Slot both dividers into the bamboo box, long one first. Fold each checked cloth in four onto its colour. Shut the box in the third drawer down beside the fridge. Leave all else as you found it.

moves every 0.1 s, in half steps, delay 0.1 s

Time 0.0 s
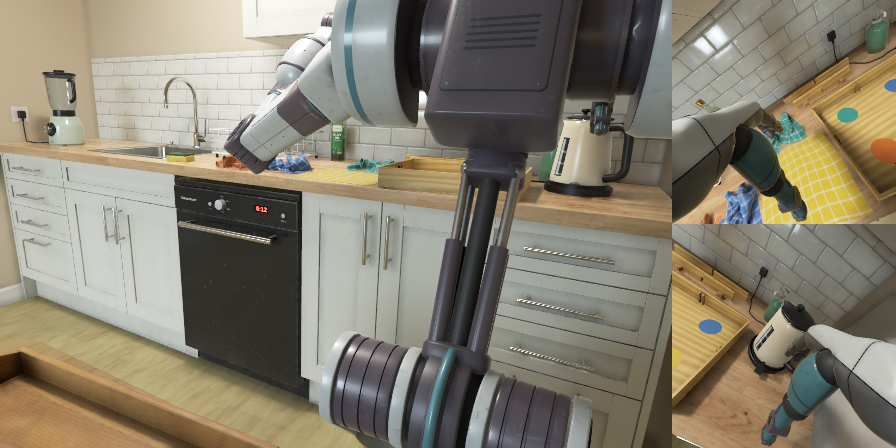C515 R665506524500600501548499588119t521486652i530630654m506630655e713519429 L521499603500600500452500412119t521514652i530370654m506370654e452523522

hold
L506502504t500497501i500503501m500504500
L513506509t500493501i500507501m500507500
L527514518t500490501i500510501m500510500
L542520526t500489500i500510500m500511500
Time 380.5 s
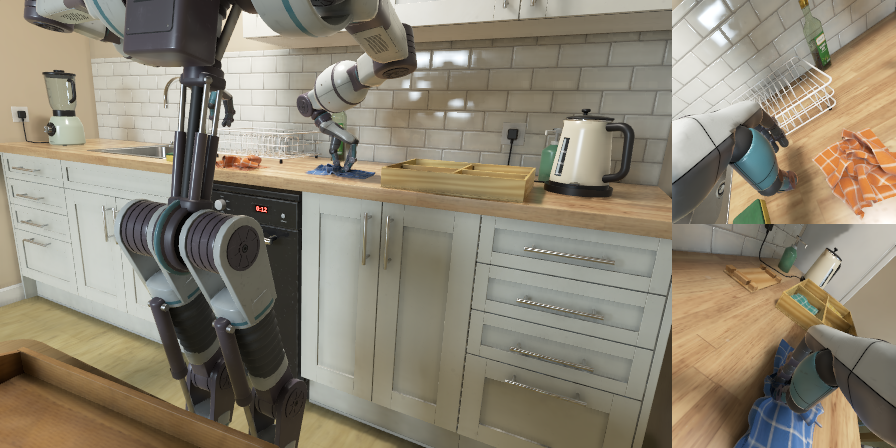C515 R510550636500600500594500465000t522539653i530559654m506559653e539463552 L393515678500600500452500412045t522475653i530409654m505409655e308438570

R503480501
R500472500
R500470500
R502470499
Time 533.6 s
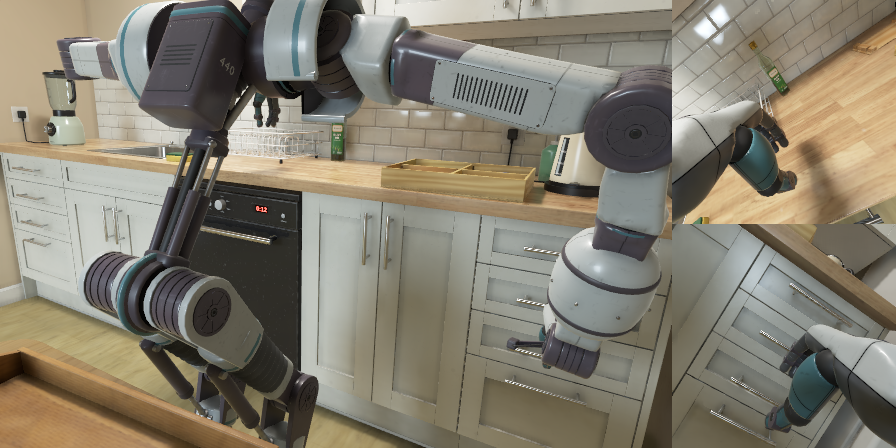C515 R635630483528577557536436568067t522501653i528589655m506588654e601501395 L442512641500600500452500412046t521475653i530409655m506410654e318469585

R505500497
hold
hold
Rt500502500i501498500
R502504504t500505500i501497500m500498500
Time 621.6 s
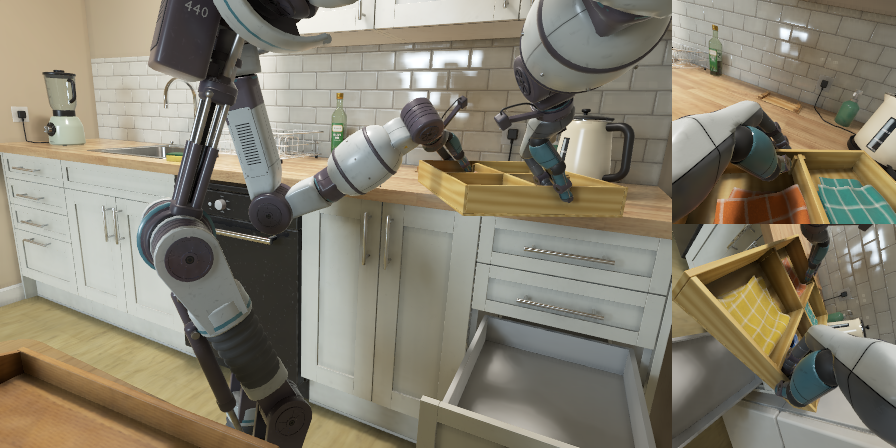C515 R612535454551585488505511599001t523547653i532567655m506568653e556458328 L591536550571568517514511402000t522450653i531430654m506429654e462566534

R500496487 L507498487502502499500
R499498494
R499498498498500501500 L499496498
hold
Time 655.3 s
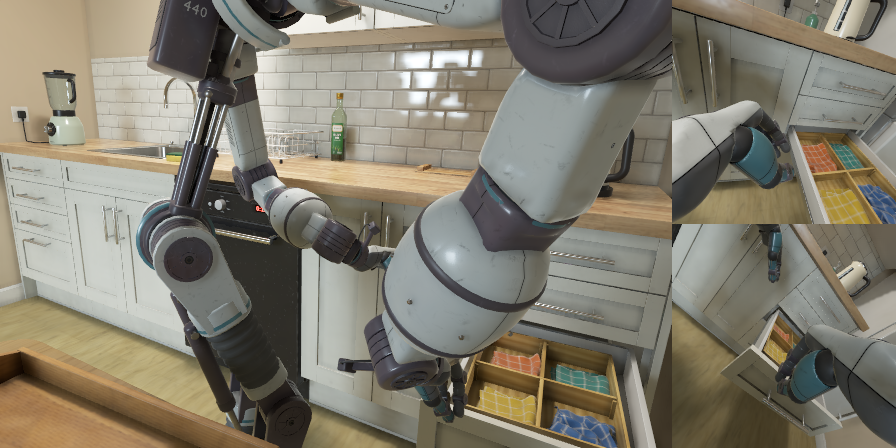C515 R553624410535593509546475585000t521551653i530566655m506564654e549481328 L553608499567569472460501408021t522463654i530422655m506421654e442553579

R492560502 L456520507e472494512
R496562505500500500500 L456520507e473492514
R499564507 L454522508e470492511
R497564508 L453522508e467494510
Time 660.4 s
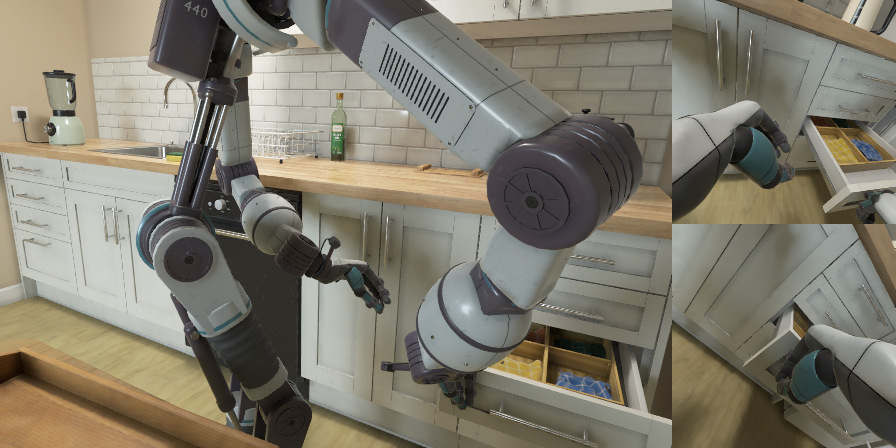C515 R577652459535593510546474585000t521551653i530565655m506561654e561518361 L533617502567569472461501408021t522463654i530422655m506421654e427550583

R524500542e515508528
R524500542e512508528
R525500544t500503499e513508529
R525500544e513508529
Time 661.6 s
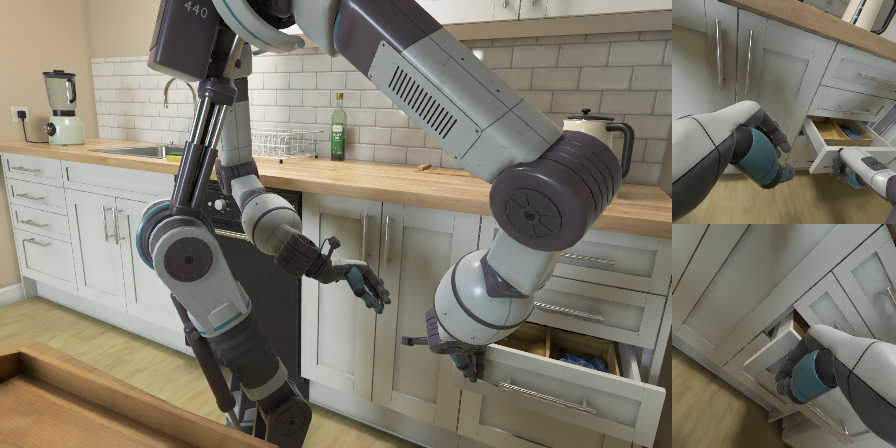C515 R590652484535593510546474585000t521551653i530565655m506561654e569523379 L533617502567569472461501408021t522463654i530422655m506421654e427550583

R523500540
R519500533
R515500524e510500524
R509500513
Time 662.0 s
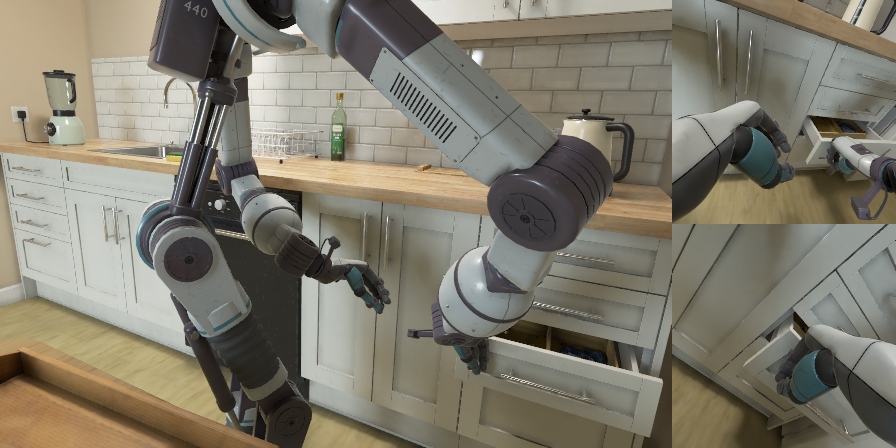C515 R595652492535593510546474585000t521551653i530565655m506562654e570525384 L533617502567569472461501408021t522463654i530422655m506421654e427550583

hold
hold
hold
R505500504
R507500510i500498499
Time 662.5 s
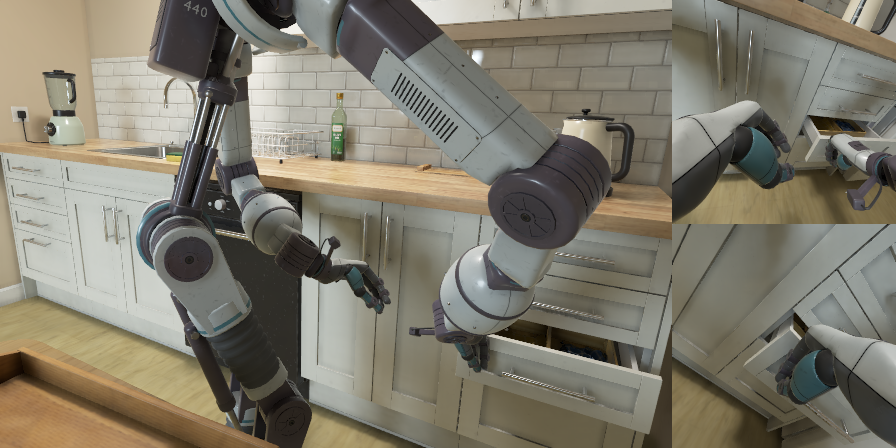C515 R596652494535593510546474585000t521551653i530565655m506562654e571525386 L533617502567569472461501408021t522463654i530422655m506421654e427550583

R512500519
R516500528
R519500533
R520500535
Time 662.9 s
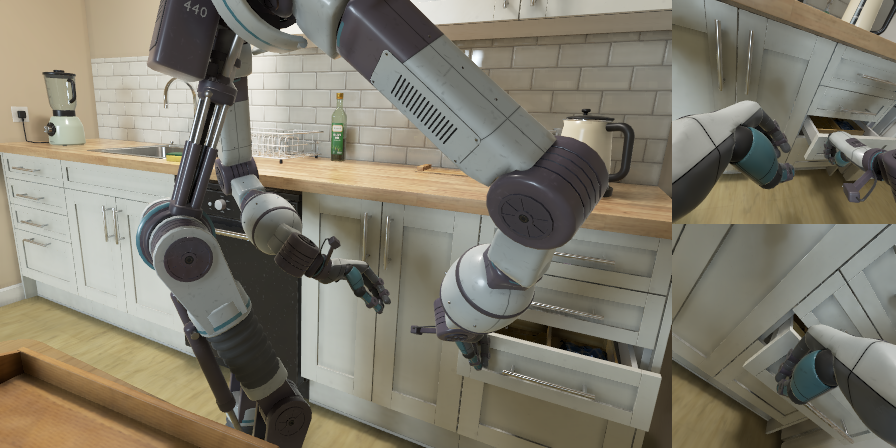C515 R597652497535593510546473585000t521551653i530565655m506561653e571525388 L533617502567569472461501408021t522463654i530422655m506421654e427550583

R519500533e512500532
R519500533e513500534
R519500533e510502533
R519500533e508502529
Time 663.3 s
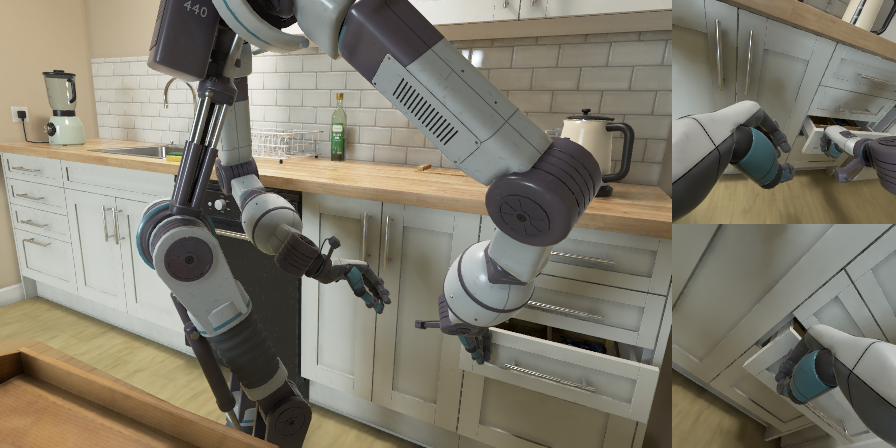C515 R601652503535593510546474585000t521551653i530565655m506561654e573526394 L533617502567569472461501408021t522463654i530422655m506421654e427550583

R519500533e508502529
R519500533e507502532
R519500533e507502532
R519500533e507502532
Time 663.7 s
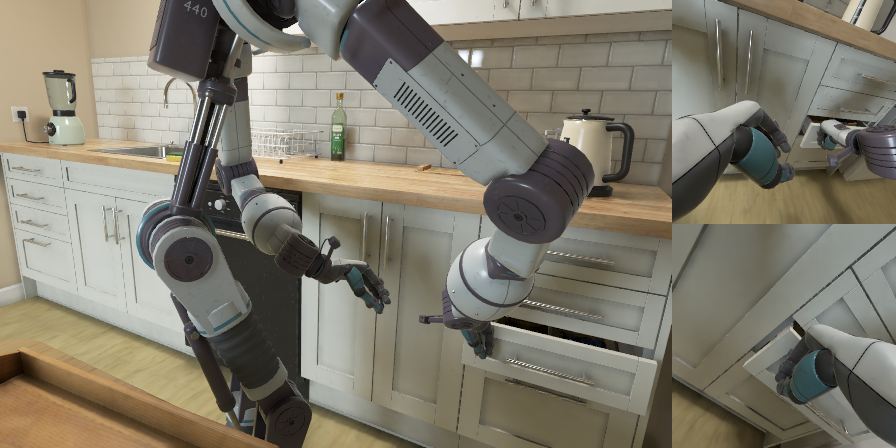C515 R605652510535593510546474585000t521551653i530565655m506561654e574527400 L533617502567569472461501408021t522463654i530422655m506421654e427550583

R518500531
R516500528
R515500526
R514500522
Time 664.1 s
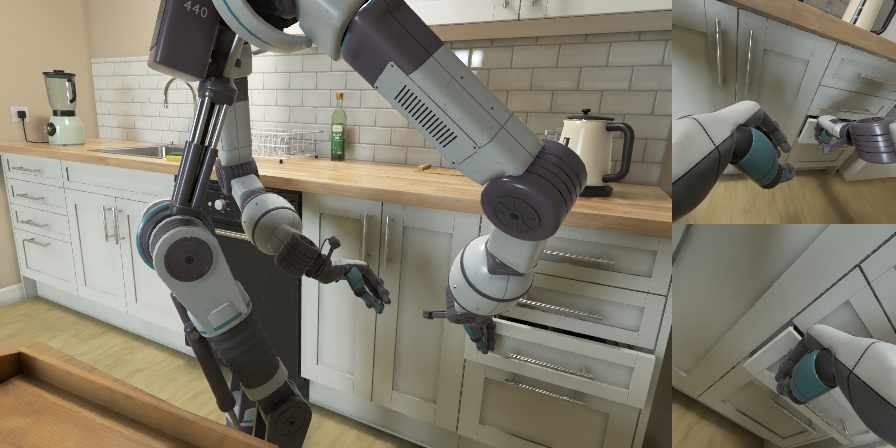C515 R608652517535593510546474585000t521551653i530565655m506561654e575528407 L533617502567569472461501408021t522463654i530422655m506421654e427550583

R513500520
R512500519
R510500515
R509500513
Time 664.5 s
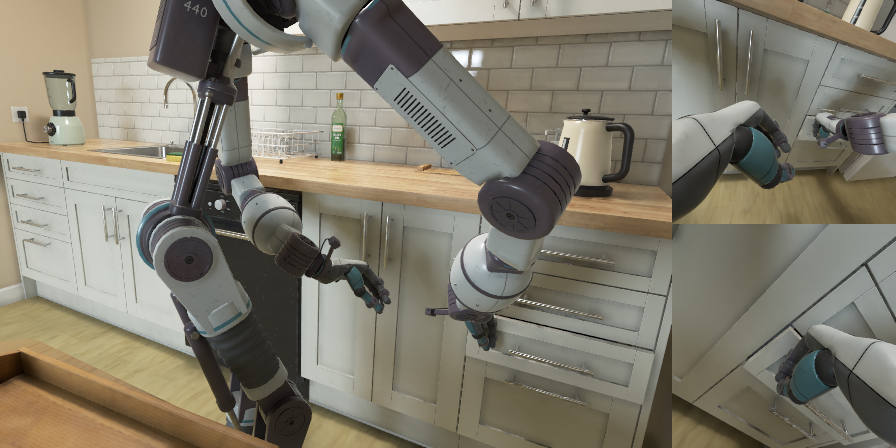C515 R610652520535593510546474585000t521551653i530565655m506561654e575528409 L533617502567569472461501408021t522463654i530422655m506421654e427550583

R508500512i500497499m500501500
R507500510
R505500509
R503500510
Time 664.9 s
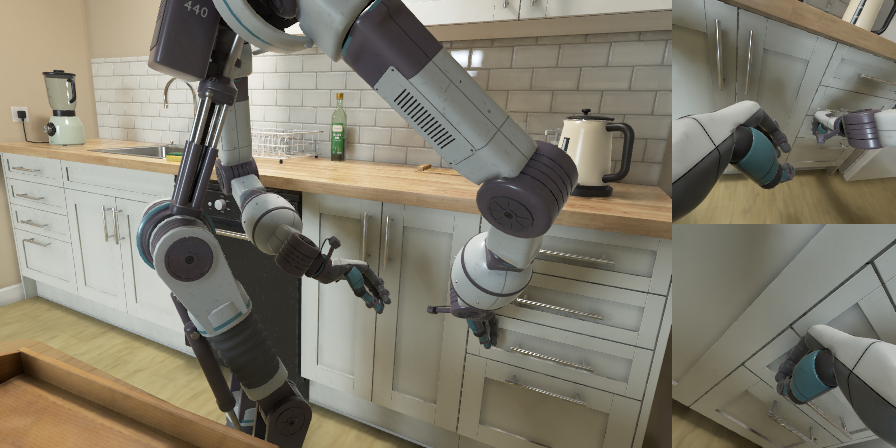C515 R612652523534593510546474585000t521551653i531565655m506563654e575528412 L533617502567569472461501408021t522463654i530422655m506421654e427550583

R505500509e505498513
R505500509
R505500509
R506500508
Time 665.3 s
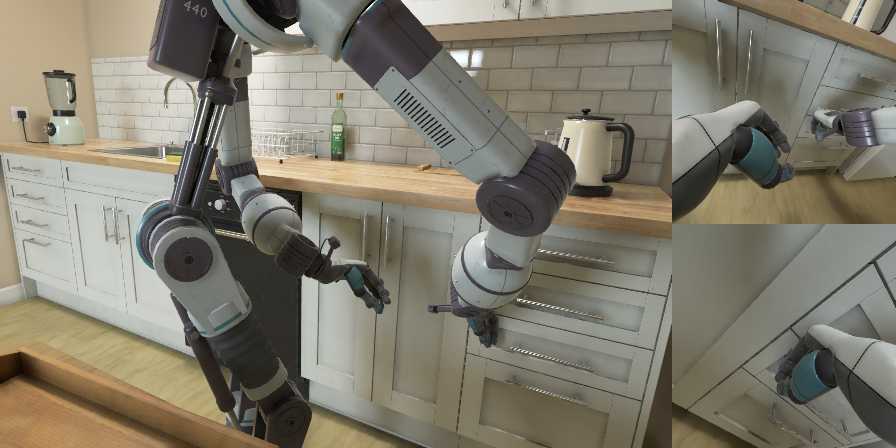C515 R612652524535593510546473585000t521551653i531565654m506560653e575528413 L533617502567569472460501408021t522463654i530422655m506421654e427550583

hold
hold
R503500501i499499500m500504502 Lt500501500i500499500m500499500
R499498494t500487503i500514504m499515504 Lt500504500i500495500m500496500
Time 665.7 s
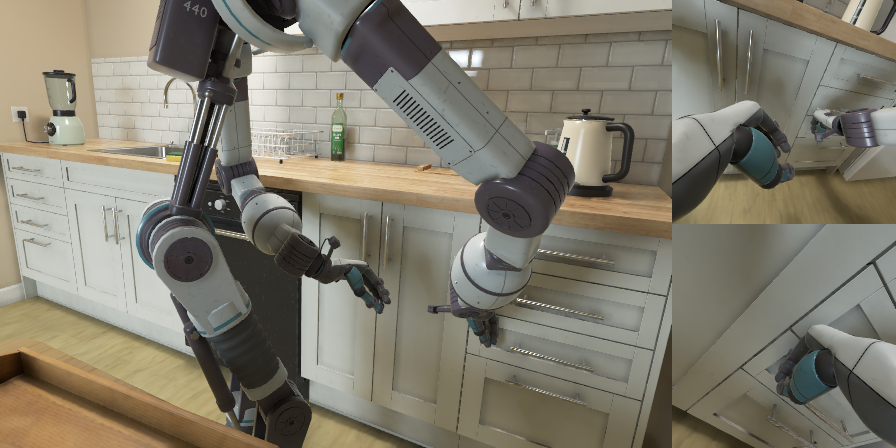C515 R613652524535593511546473584000t521550653i531565654m506560653e575529413 L533617502567569472460501408021t522463654i530422655m506421654e427550583

R491496482t500463504i502540505m499548506 Lt500508500i500492500m500492500
R485494470t500443500i500558499m499562502 Lt500510500i500490500m500490500
R484492463t501453497i499543496m500552498e504488469 Lt500511500i500489500m500489500
R486490464t501470495i498526494m501536494e507486470 Lt500511500i500489500m500489500
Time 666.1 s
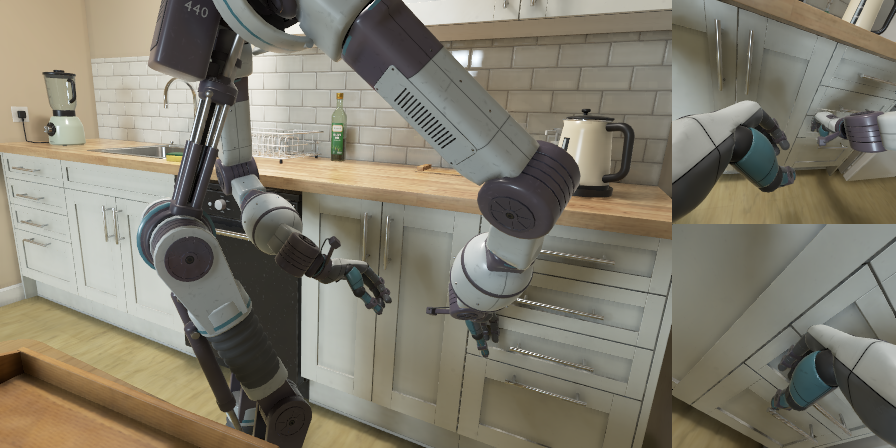C515 R610652520534593510546474585063t521517657i532604659m505597660e575528409 L533617502567569472460501408036t521470654i530414655m506414655e427550583

R484492465i499514496m502524494 Lt500511500i500489500m500489500
R481496463i500506498m501524492 Lt500511500i500489500m500489500
R484492459m500507498 Lt500511500i500489500m500489500
R484492456m499496502 Lt500512500i500489500m500489500
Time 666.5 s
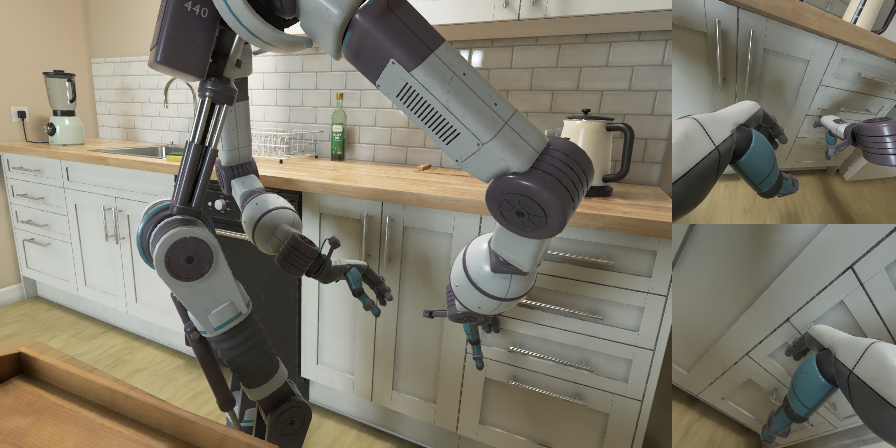C515 R607650512534593510546474585119t522487652i530631653m507636652e575526401 L533617503567569472461501408063t521483654i530400655m506400655e427550583

R487490457m499490504e501486463 Lt500512500i500489500m500489500
R491488460e502482465 Lt500511500i500490500m500490500
R497484459e501480463 Lt500511500i500490500m500490500
R497484459e501482462 Lt500511500i500490500m500489500
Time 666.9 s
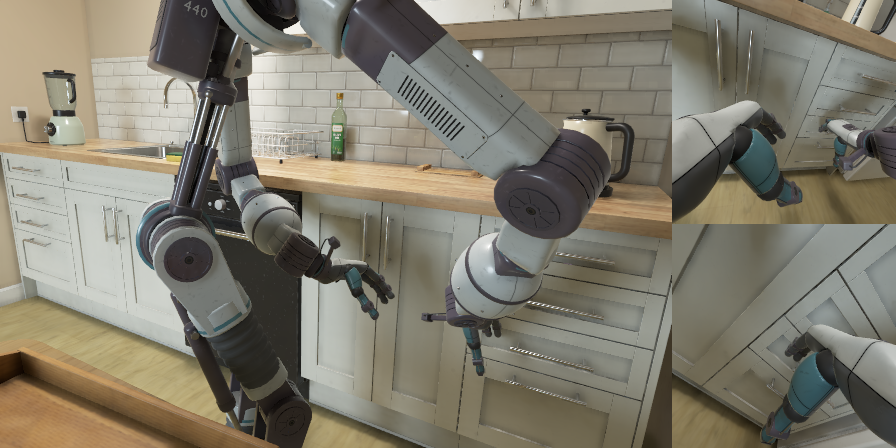C515 R604648503535593510546474585119t522486652i530630653m506631654e575523393 L533617502567569472460501408092t521498654i530385655m506386655e427550583

R498482456e500480460 Lt500511499i500491500m500489500
R497482459e499480462 Lt500508498i500492498m500491499
R500480460e499478462 Lm500495500
R499484458
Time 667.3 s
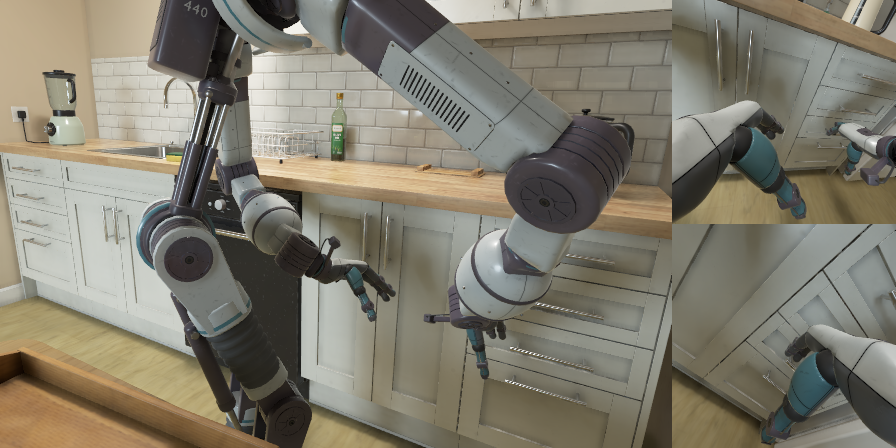C515 R604644494535593510546474585119t522486652i530630653m506631655e575518384 L533617502567569472460501408119t521512652i530373655m506372655e427550583

R500482460 Lm500499500
R500480460
R497482459
R497482459
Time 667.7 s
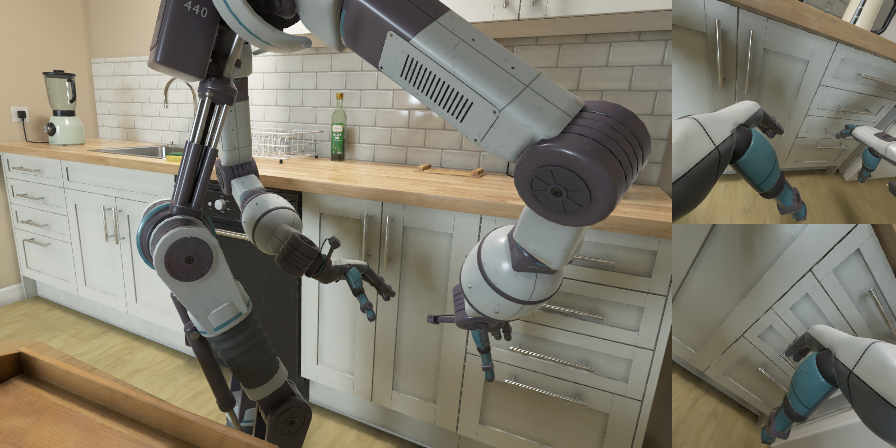C515 R603640485535593510546474585119t522486652i530630653m506631655e574514376 L533617502567569472460501408119t521514652i530375655m506370654e427550583

R499482458e497476468
R500482460e498474470
R500482460e494476467
R499482458e492476466
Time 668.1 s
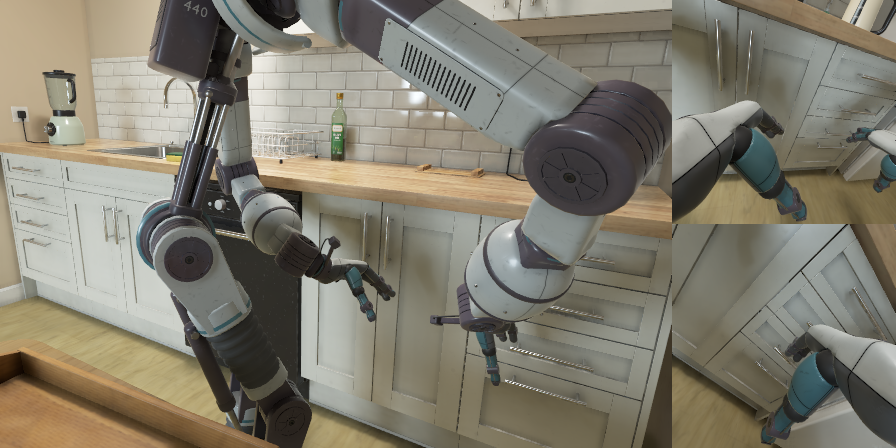C515 R603636476535593510546474585119t522486652i530630653m506631655e573509368 L533617502567569472460501408119t521514652i530375655m506370654e427550583

R497482459e492476466
R500482460
R499482458
R501480459
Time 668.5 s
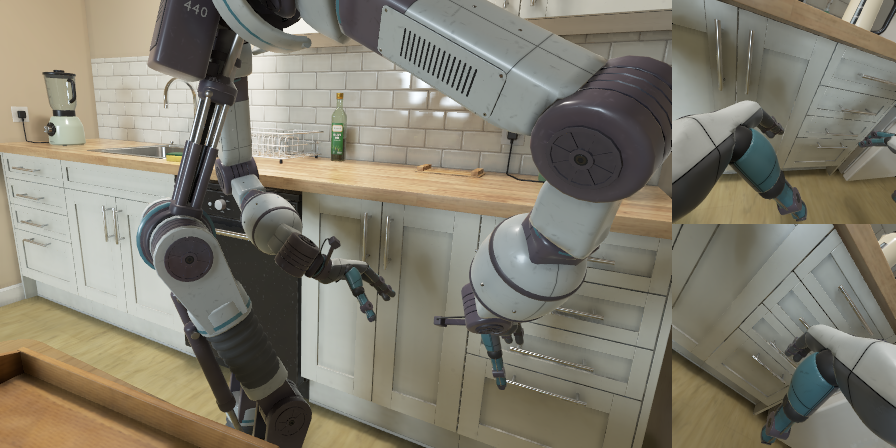C515 R602632466535593510546474585119t522486652i530630653m506631655e570502358 L533617502567569472460501408119t521514652i530375655m506370654e427550583

R498482461
R497484463
R500488473
R500494482
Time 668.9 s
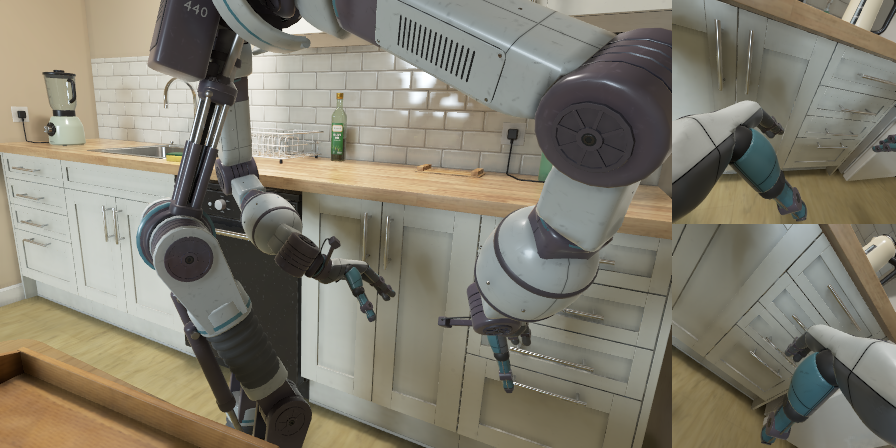C515 R602628457535593510546474585119t522486652i530630653m506631655e568498352 L533617502567569472460501408119t521514652i530375655m506370654e427550583

R499498494
hold
hold
hold
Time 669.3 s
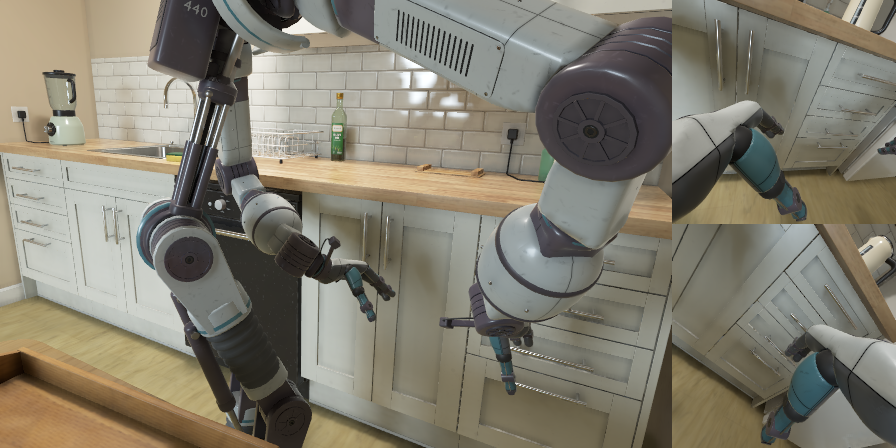C515 R602627456535593510546474585119t522486652i530630653m506631655e567497351 L533617502567569472460501408119t521514652i530375655m506370654e427550583

hold
hold
hold
hold
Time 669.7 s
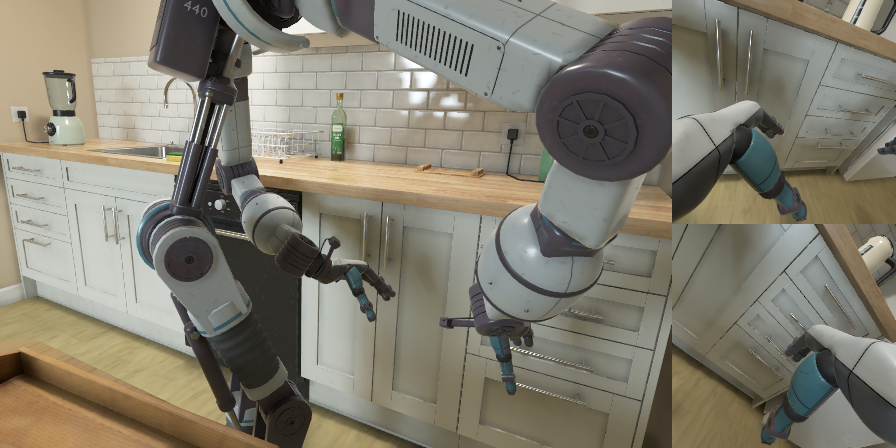C515 R602627456535593510546474585119t522486652i530630653m506631655e567497351 L533617502567569472461501408119t521514652i530375655m506370654e427550583

hold
hold
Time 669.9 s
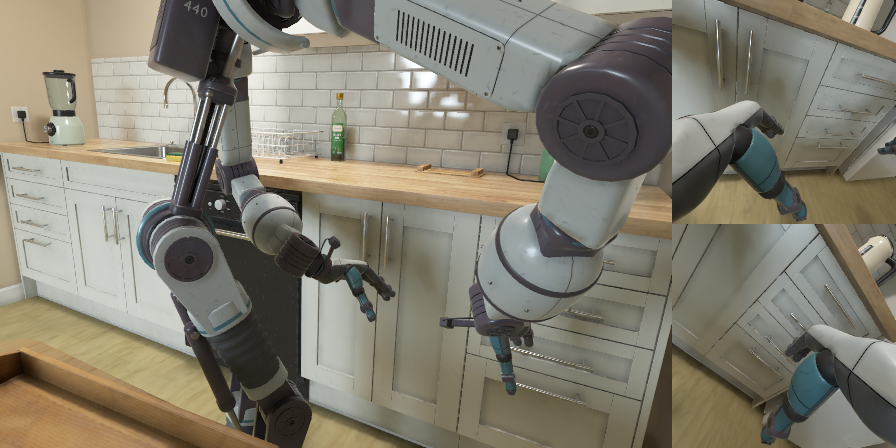C515 R602627456535593510546474585119t522486652i530630653m506631655e567497351 L533617502567569472461501408119t521514652i530375655m506370654e427550583

hold
hold
hold
hold
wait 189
done
